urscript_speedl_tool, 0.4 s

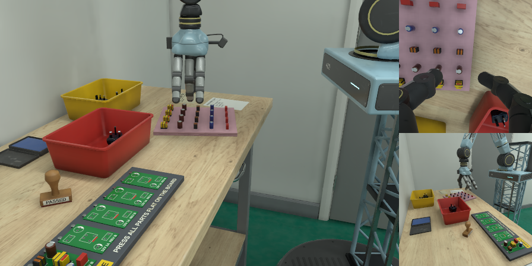R -26 298 1024, 0 100 -2, -4 -2 -100, 55, tips 0 -48 176, 30 125 157, 0 30 178, -30 125 157. Camera 431, 0 39 92, 100 0 0

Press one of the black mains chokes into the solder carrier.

speedl(in_tool([0.000, 0.003, 0.000, 0.00, 0.00, 0.00]), a=5)
rq_move(206)
set_thumb([0.000, 0.034, 0.000])
set_index([0.000, 0.000, 0.000])
set_middle([0.000, -0.008, 0.000])
set_ring([0.000, 0.000, 0.000])
